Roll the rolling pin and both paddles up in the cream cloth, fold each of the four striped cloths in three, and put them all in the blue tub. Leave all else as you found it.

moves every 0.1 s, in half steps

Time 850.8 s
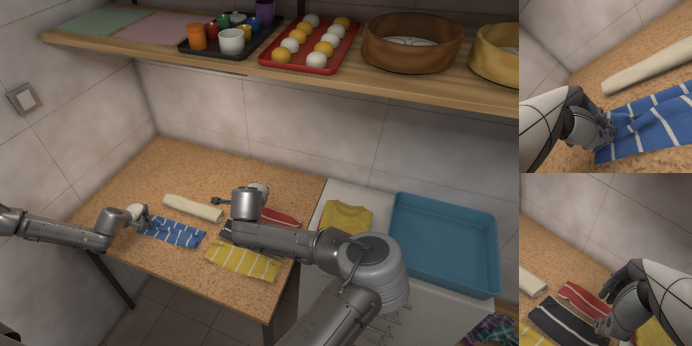C545 R483694410489598514532490594032t515526634i525575635m506574635r489543571e539624314 L377745437501600510492510401000t518452635i527446636m507448636r489454560e307650374

L501488497t502481493r500499500
L501482497501498502500t502481492
L501482497t502481492
L501482497t502481492
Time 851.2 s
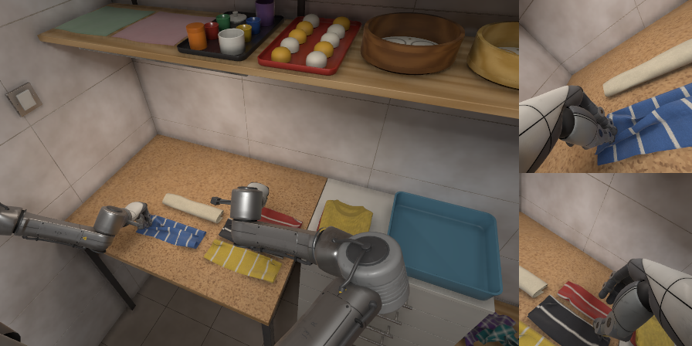C545 R483694410489598514532490594032t515526634i525575635m506574635r489543571e539624314 L377743437500600510492510401000t518452635i527446636m507448636r489453560e306648374

L501482497t502481493
L502486499t502481493
Lt500501500i498500500m500497500r500502504
Lt500502500i499499500r500503507
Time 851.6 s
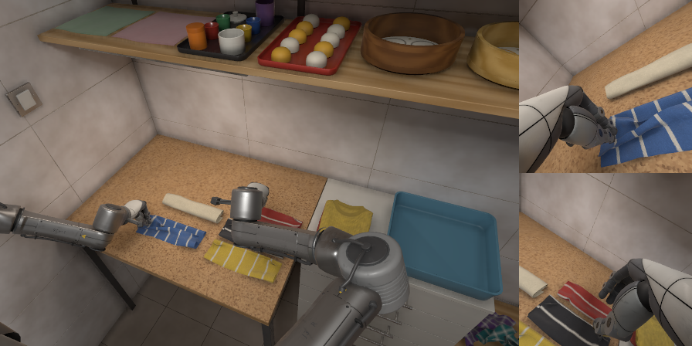C545 R483694410489598514532490594032t515526634i525575635m506574635r489543571e539624314 L377741437500600510492510401000t518453635i527445636m507448636r489454561e306647374

Lt500501499m500497500r500502507
Lt500500499r500501506
Lt500499499i500501499
Lt500496499i499503499m500501499
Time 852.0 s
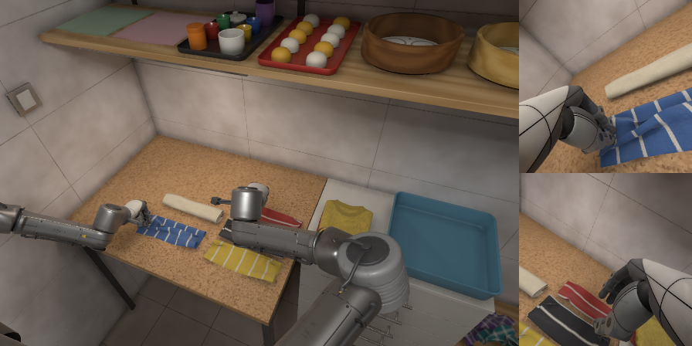C545 R483694410489598514532490594032t515526634i525575635m506574635r489543571e539624314 L377741437500600510492510401000t518455634i526444636m507445636r489456570e306647374

Lt501495499m500502499r500500499
Lr500500498
Lt500497499
Li499502499m500501499
Lt500499499i499501499m500500499r500500501
Lt499504500i500495500m500494500r500500502
